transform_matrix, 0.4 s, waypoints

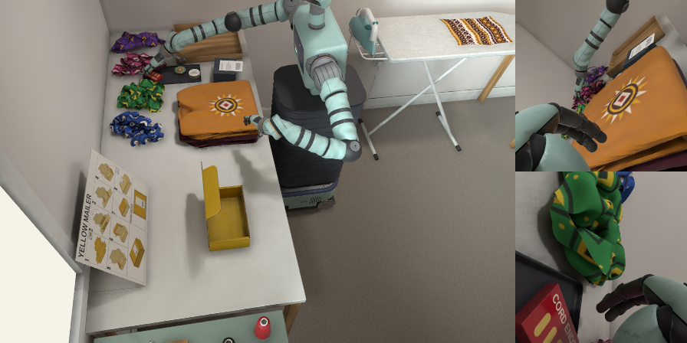R 767 -247 55, 43 -38 -82, 72 69 5, 65, tips 13 0 105, 18 78 106, 4 78 106. L 350 317 172, 13 -23 -97, -48 84 -26, 60, tips 13 -3 104, 18 -75 106, 3 -76 105. Base. Camera 560 1377 1368, -13 -57 -81, -99 16 4
right matrix: -0.547 0.721 0.427 0.767 0.612 0.692 -0.384 -0.247 -0.572 0.051 -0.819 0.055; gripper: 0.065; thumb: 0.013 0.000 0.105; index: 0.018 0.078 0.106; middle: 0.004 0.078 0.106
left matrix: -0.868 -0.478 0.131 0.350 -0.496 0.839 -0.225 0.317 -0.002 -0.260 -0.966 0.172; gripper: 0.060; thumb: 0.013 -0.003 0.104; index: 0.018 -0.075 0.106; middle: 0.003 -0.076 0.105
base: 0.000 0.000 0.000

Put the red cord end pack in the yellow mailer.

right matrix: -0.559 0.709 0.430 0.765 0.602 0.704 -0.378 -0.249 -0.571 0.048 -0.820 0.018; middle: 0.004 0.079 0.106
left matrix: -0.868 -0.478 0.131 0.349 -0.496 0.839 -0.224 0.317 -0.002 -0.260 -0.966 0.172; thumb: 0.012 -0.003 0.104; index: 0.018 -0.076 0.106
